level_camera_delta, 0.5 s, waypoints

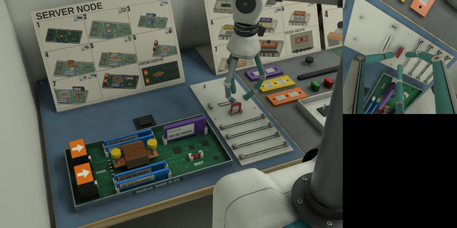R 174 657 816, 0 100 0, 33 0 -94, 33, tips 0 -23 200, 20 11 200, -20 11 200. Camera 1575, -1 66 75, 100 2 0

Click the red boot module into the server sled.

R500540501501499499501t500500500i500500500m500500500
